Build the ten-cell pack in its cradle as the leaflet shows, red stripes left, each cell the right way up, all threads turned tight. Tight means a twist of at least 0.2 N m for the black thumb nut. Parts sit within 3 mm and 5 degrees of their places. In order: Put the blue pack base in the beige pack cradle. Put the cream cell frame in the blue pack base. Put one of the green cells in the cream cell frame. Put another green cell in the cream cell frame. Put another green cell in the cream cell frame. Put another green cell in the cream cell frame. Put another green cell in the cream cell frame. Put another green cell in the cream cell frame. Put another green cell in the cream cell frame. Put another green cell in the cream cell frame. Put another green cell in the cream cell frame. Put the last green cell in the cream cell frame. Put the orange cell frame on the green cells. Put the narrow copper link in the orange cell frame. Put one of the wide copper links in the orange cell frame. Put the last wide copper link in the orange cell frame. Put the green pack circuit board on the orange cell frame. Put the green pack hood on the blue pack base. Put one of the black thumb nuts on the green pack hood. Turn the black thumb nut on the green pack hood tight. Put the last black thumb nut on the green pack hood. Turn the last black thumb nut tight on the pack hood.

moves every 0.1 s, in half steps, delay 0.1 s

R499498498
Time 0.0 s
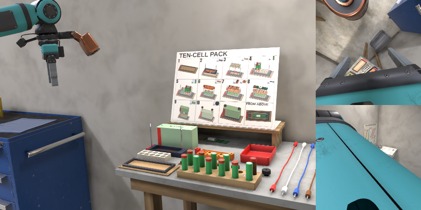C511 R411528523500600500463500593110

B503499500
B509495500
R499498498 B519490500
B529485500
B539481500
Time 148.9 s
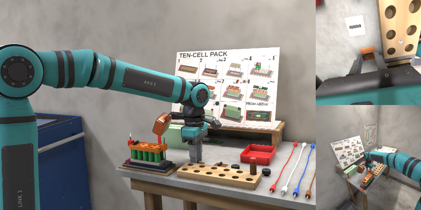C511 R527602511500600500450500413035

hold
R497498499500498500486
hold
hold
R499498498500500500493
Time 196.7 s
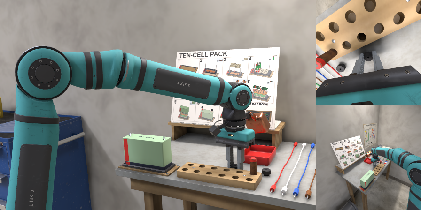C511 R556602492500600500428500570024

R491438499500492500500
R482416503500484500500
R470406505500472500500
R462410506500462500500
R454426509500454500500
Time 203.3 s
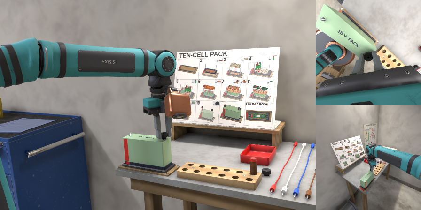C511 R501574502500600500598500521024

R497500499500642500500
R497500499500636500500
R497500499500600500500
R498500501500558500500
hold
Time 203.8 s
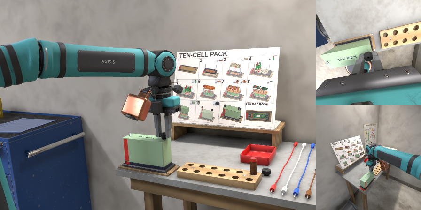C511 R501574502500600500580500440024

hold
hold
hold
R497500499500500500510
R497500499500500500507
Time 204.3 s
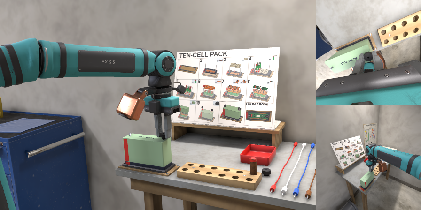C511 R501574502500600500576500435024

hold
hold
R499498498500494500500
R499498498500458500500
R500498500500416500500
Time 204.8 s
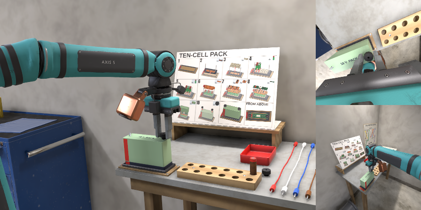C511 R501575502500600500579500439031

R498498501500380500500
R497498499500364500500
R497498499500358500500
R497498499500358500500
R499498498500358500500
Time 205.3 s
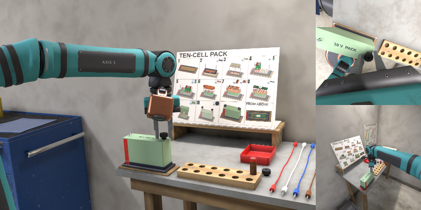C511 R501575502499600500599501512031

R499498498502358499500
R499498498502358499500
R497496499502358499500
R497496499501356497500
R497498499501356497500
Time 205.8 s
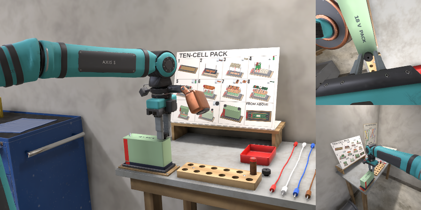C511 R501575502499600500538500593031

R497498499502356499500
R499498498500358500500
R499498498500358500500
R499498498500358500500
R497498499502358499500
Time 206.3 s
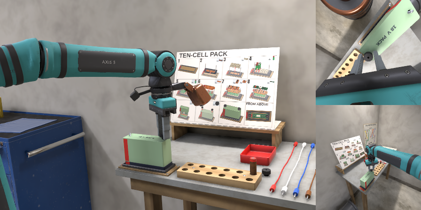C511 R501575502500600500453500588031

R497498499502358499500
R497498499502358499500
R499498498500356500500
R499498498500356500500
R500498500500356500500
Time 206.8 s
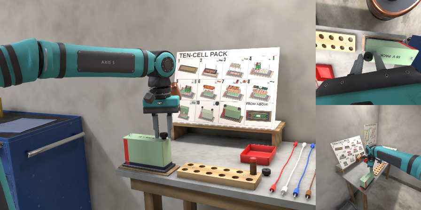C511 R501575502500600500401500510031

R497498499501358502500
R497498499501358502500
R499498498500358500500
R499498498500358500500
R499498498500358500500
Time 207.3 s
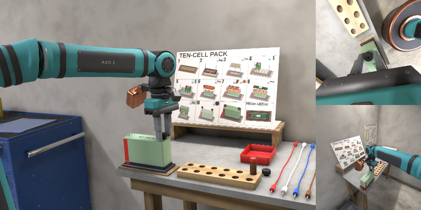C511 R501575502500600501443501418031

R497498499498360501500
R498498501498378501500
R498498501500402500500
R500498500500438500500
R499498498
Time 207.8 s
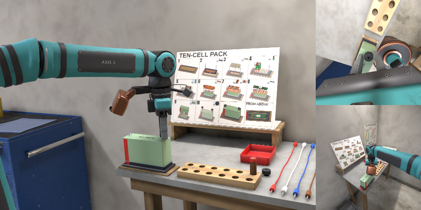C511 R501575502500600500514500401031

hold
hold
hold
R497498499500500500487
hold
hold
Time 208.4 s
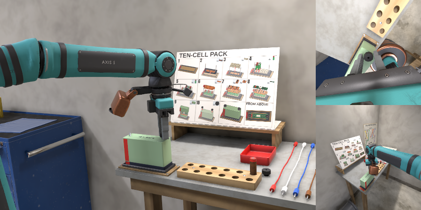C511 R501575502500600500523500403025

hold
R497498499500506500500
R497498499500544500490
R497498499500588500500
R497498499500624500500
R497498499500640500500
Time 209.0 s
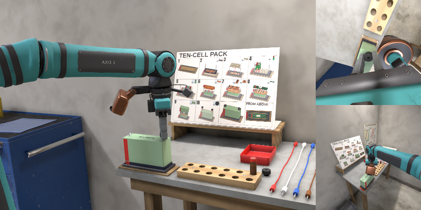C511 R501575502500600500496500400024

R497498499500646500500
R497498499500646500500
R497498499500648500500
R497498499500648500500
R497498499500648500500
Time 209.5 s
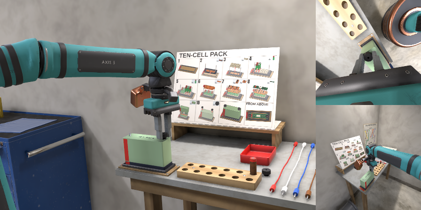C511 R501575502500600500410500457024

R497498499500648500500
R497498499500648500500
R497498499500648500500
R497498499500648500500
R497498499500648500500
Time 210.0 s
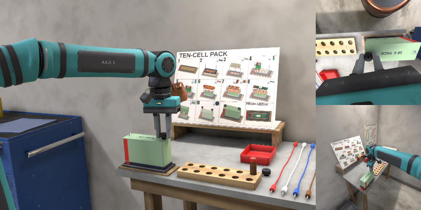C511 R501575502500600500416500554024

R497498499500648500500
R498498501500648500500
R498498501500648500500
R498498501500648500500
R497498499500648500500
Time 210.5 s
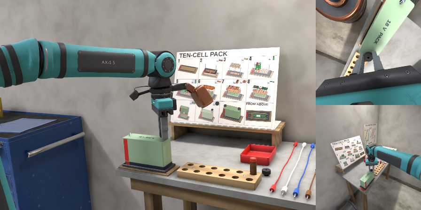C511 R501575502500600500490500600024

R499498498500648500500
R499498498500648500500
R499498498500648500500
R497498499500648500500
R497498499500648500500
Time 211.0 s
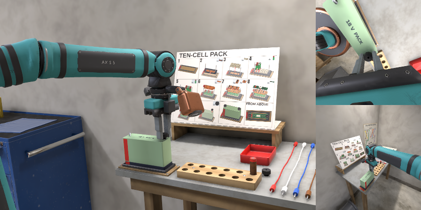C511 R501575502500600500579500561024

R497498499500648500500
R498498501500648500500
R500498500500648500500
R500498500500642500500
R499498498500604500500
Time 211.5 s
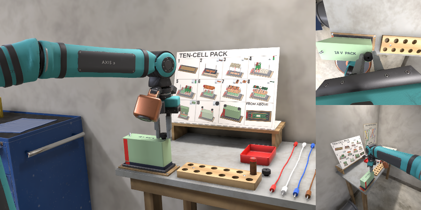C511 R501575502500600500594500466024

R497498499500560500500
hold
hold
hold
hold
